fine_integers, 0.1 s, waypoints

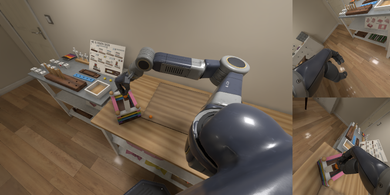R 506 -187 257, 1 0 -100, 85 52 1, 0, tips 15 44 124, 24 50 125, 5 48 124, -10 40 63, -21 39 57. L 385 410 251, 0 0 -100, -99 -17 0, 32, tips 15 -23 124, 23 -70 125, 7 -70 125, -10 -40 66, -22 -39 59. Base. Head -34 46. Camera 98 -45 657, 57 -39 -72, -56 -83 0
50596,-18685,25688,15270,27354,117,0,1478,4365,12357,2363,4960,12505,521,4826,12352,-988,4021,6323,-2121,3949,5728,38501,41036,25091,-24035,20219,-31,3168,1510,-2346,12447,2335,-6984,12504,651,-7044,12506,-984,-4015,6584,-2170,-3909,5925,0,0,0,-6001,8043

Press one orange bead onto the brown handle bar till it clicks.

50429,-18692,24282,15360,27363,-43,0,1578,4966,12157,2263,4660,12405,621,4726,12352,-990,4025,6115,-2136,3955,5645,38599,41040,25049,-24027,20212,-51,3221,1515,-2221,12426,2333,-6989,12501,645,-7073,12516,-989,-4100,6517,-2101,-3890,5842,25,25,3,-5895,8012
